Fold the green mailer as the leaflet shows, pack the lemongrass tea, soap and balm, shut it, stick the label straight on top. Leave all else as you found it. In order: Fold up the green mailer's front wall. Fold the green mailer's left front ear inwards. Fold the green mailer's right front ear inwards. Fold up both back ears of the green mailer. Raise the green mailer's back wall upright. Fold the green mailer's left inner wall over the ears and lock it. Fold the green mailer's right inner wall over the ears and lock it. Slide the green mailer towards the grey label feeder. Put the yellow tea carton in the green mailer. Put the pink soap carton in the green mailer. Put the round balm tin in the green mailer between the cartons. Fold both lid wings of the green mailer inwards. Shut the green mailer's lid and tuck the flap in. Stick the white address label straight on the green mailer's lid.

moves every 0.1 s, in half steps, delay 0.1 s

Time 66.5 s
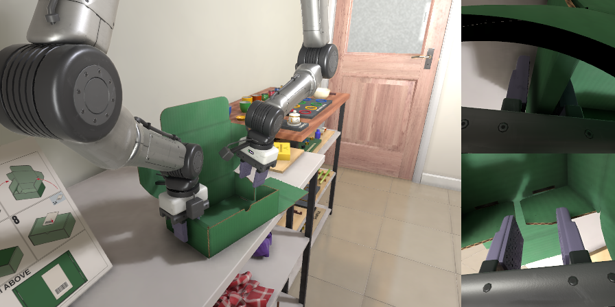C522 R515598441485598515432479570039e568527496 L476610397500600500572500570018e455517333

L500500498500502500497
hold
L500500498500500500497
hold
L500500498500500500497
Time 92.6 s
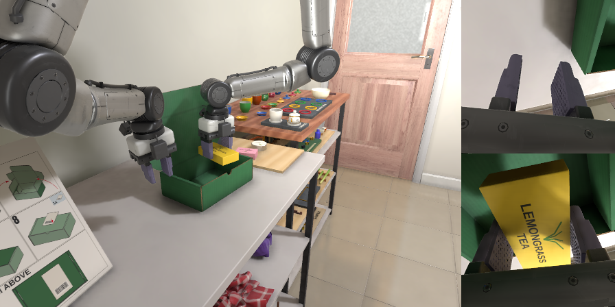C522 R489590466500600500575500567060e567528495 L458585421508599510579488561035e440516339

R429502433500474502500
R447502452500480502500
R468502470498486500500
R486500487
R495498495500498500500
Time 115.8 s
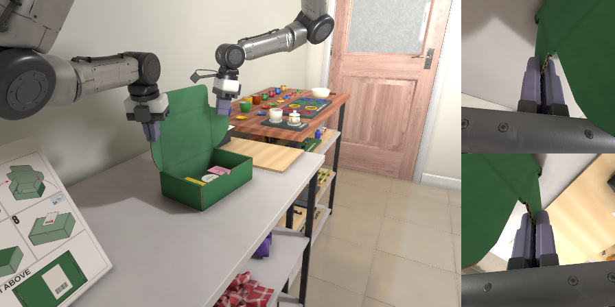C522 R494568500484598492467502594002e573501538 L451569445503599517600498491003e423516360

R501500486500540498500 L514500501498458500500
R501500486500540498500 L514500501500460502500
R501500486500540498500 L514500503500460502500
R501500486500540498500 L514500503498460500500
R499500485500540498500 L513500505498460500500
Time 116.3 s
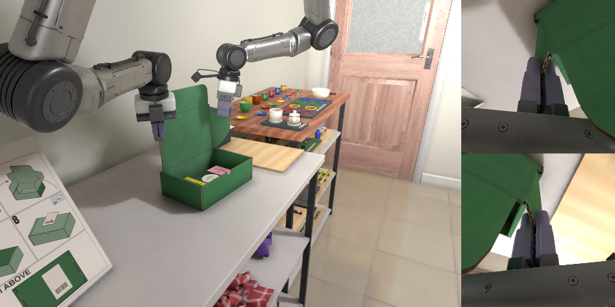C522 R495568496483599500506502600002e575507530 L455569445496599516595499531003e435522360

R497500487500540498500 L513500507498460500500e533516507
R495500487500540498500 L513500507500460502500e535516510
R495500487500540498500 L512500509500460502500
R497502485502540502500 L513502507502460502500
R502504482503538507500 L518504504505462505500
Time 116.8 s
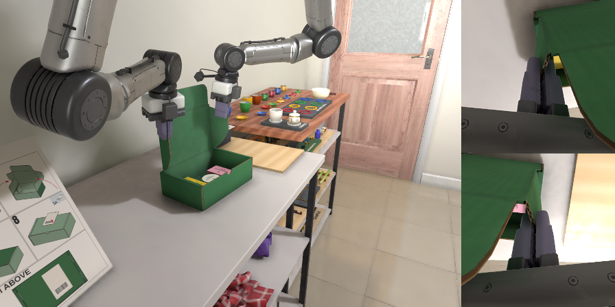C522 R494568493485599506538501592002e576512524 L458569447491599513580500560002e442525361

R507506479508534512500 L521506498510466510500
R511510476511530517500 L526510495515468516500
R516514475514526521500 L526514491518472520500
R520518476517522526500e542504458 L530518486522478523500
R522520476518514529500 L528520484523486526500
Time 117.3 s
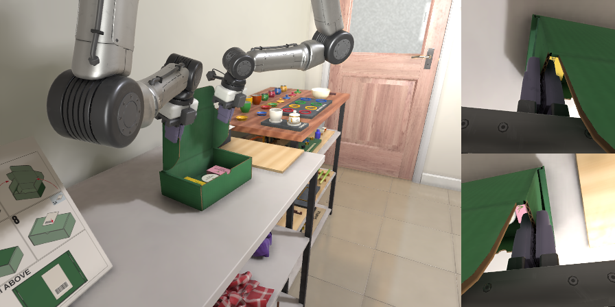C522 R496570488473594521562500578002e582516512 L464571446473594519560500580003e455528359

R524524476522508531500 L527524481525492528500e528494465
R525526479522502529500 L525528481524498530500
R525528481524500530500 L523530478524502532500
R524530483524498530500 L523532480524502532500
R522532484525498528500e522498464 L520534482524504532500
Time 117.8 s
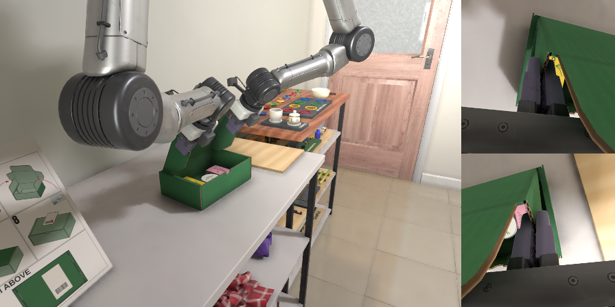C522 R503577483448574542565503576002e595515499 L471578441446575539557498582003e465526349

R521534486527498528500e511502468 L518536483524504532500
R517534487527496528500 L516536485524504532500
R517534489525498528500 L515538487522502531500e517506514
R512532492523498526500 L511536488520502529500e516510522
R507526495518498520500 L508530493515502524500e512510521
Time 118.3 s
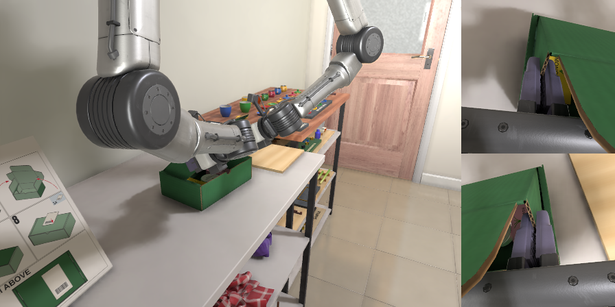C522 R507586479430547554562502578002e595517491 L475586438430548553560498580003e470527351

R505518497512498513500 L505520495511502517500
R502510498505498507500 L502512498507500508518
R500504498502500502500
R500500500 L500502500
hold
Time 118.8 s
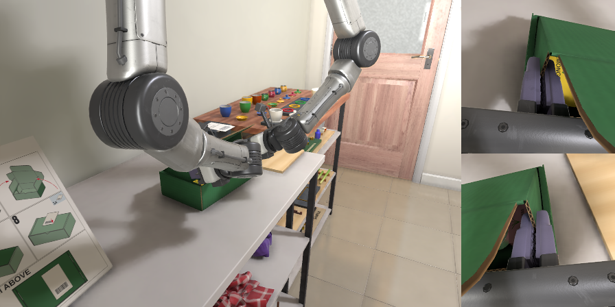C522 R508589479427539556562502579002e593519489 L476589437427539556560499580011e471528353

hold
hold
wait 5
R502500502
hold
hold
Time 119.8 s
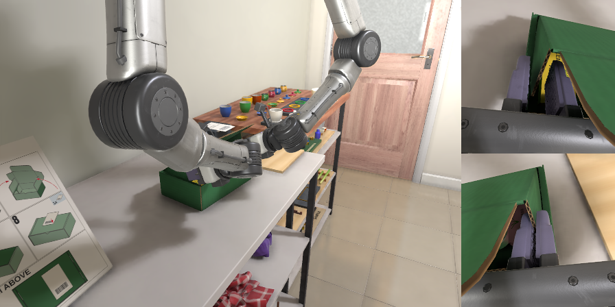C522 R508589479427540556562502579002e593519489 L475589437427539556560499580021e471528353

hold
L508496493500506500500
L519492486500512500500
L537484469500520500500
L548478457498526500500
L522482437491524496500
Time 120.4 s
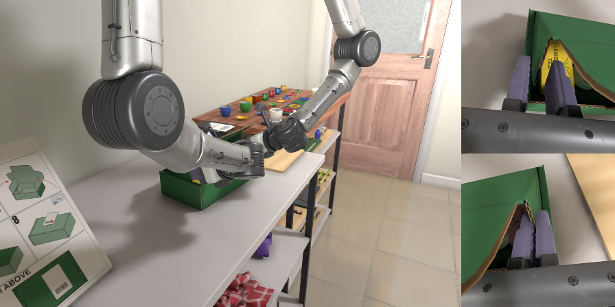C522 R508589479427540556562502579002e593519490 L481587433433539563568499573021e469526347

L483490427483516492500
L447494435476506489500e437462441
L431494458468500485500e438466458
L426492494465496484500e445478482
L433492518465498484540e452490502
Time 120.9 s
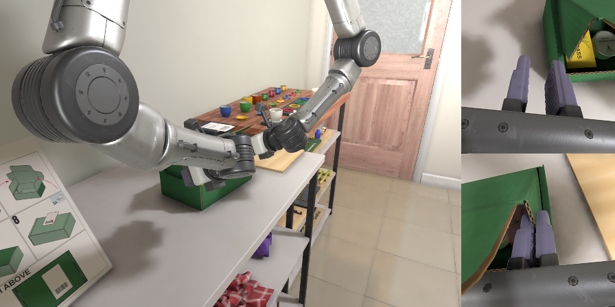C522 R508589479427540556562502579002e593518489 L475584419443555561575504566021e458518335

L447492529467506485540
L459494530469516483540
L470496526473524482540
L474498527475528482540
L476498525475528482540
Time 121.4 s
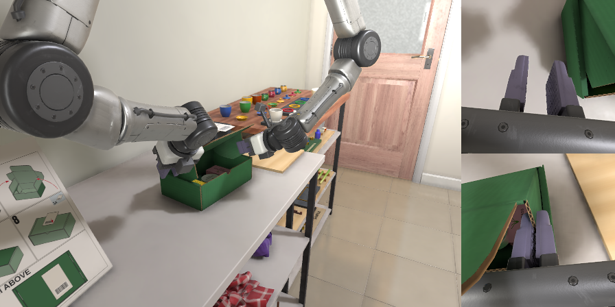C522 R508589479427540556562502579002e593518489 L461583425457578546581511557028e445516337

L476498525475528482540
L476498524477528483535
L474498523475530482500e433484545
L474498523475530482500e432484549
L474498525475528482500e438484552
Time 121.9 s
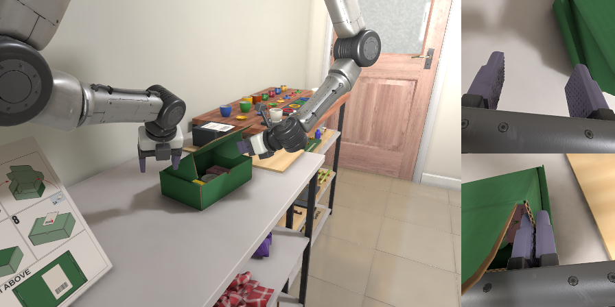C522 R508589479427539556562502579002e593518489 L454582431484592534595506529077e425512348

L477498522475528482500
L476496524475528482500
L476498524475528482500
L478498524476528480500
L483498521476528480500
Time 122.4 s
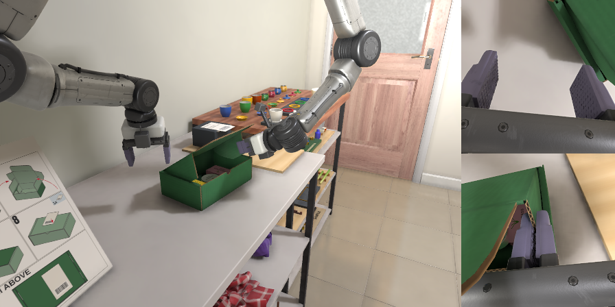C522 R508589479427540556562502579002e593519489 L449581437503598517600496507081e415509359

L489500522475530482500
L495502523478528481500
L498504528480528477500
L506506528484526472500
L512508531486526470500
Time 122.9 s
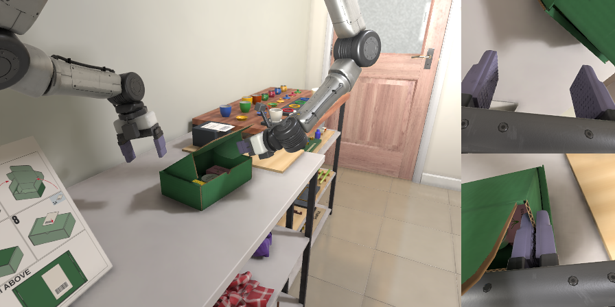C522 R508589479427540556562502579002e593519490 L446582443522597494596477484081e409507374

L520510531488524471500
L524512532488526471500
L526512530488526469500
L526512532486526468500
L526512532486524470500
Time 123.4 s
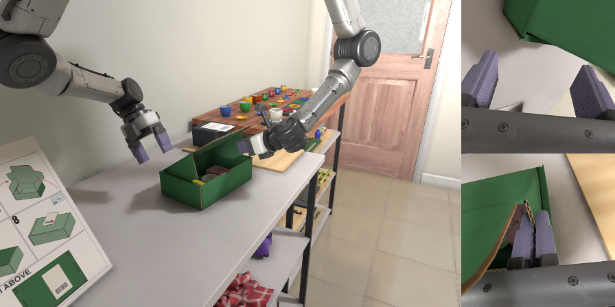C522 R508589479427539556562502579002e593519489 L451584451544587476580450467081e411510390

L528514533488524471500
L528514531489524473500
L532514530491522476500
L545518530493514486500
R500498500500500500518 L555524530497504495500
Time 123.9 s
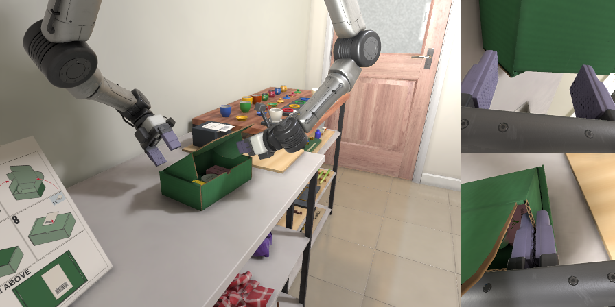C522 R508589479427539556562502579002e593519489 L458588459557570457557429459081e422513410

L551526517502500502500
L533522501
L513514495
L505506497502500502500
hold
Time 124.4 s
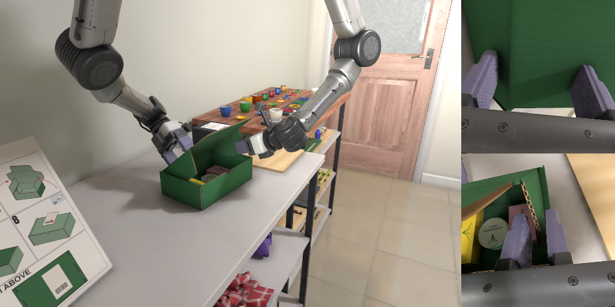C522 R508589479427540556562502579020e593518490 L467593463557569455555428458081e431516416

hold
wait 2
R510496494
R520490484
R537480469
R548470457
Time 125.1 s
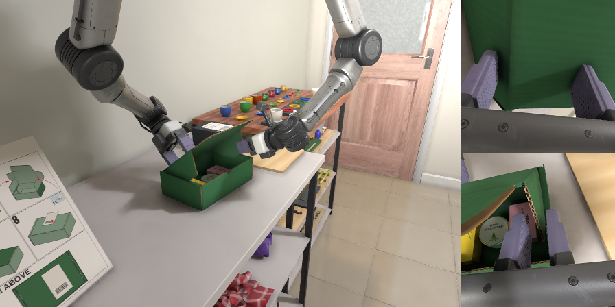C522 R511587477427540556562502579020e596517489 L468593463557569456555428458081e431516416

R549460445498500498500
R536450436497500495480
R511440429494500490500
R489434426491500486500
R473434427489498485500
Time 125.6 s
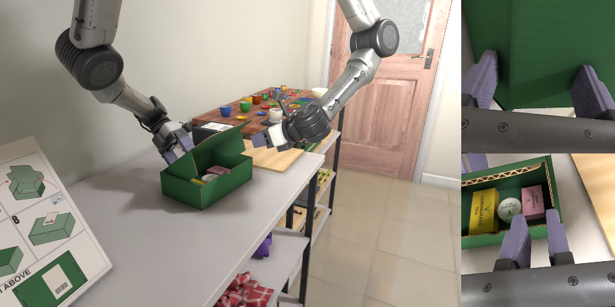C522 R519577464429544555562501579018e604513484 L468593463557569456555428458081e431516416

R465440433489498485500
R459454446491500486500e487510454
R453462455491500486500e477518456
R447470462490500488500
R448476466490500490500
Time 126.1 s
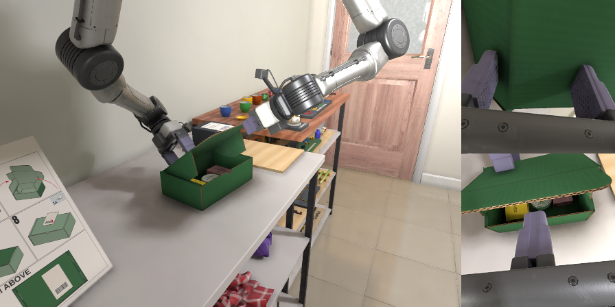C522 R510563448436558550561500579000e603514472 L468593463557569456555428458081e431516416

R457482474492500492500
R469488483493498492500
R478502497 L500502498502500502500
R482516508 L500504498
R483520513 L500504498502500502500
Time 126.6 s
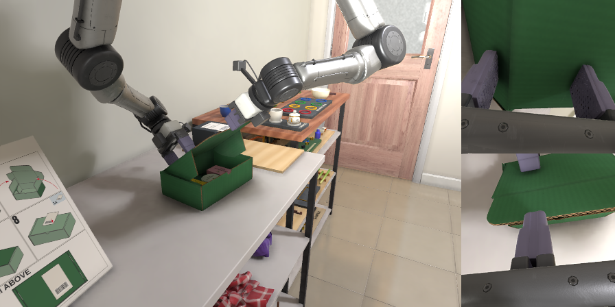C522 R501559442440566546561500579000e597517464 L468593463557570456555428458081e431516416

R487516512
R492514507
R500514502
R500518500
R504522499 L500500498498500500500
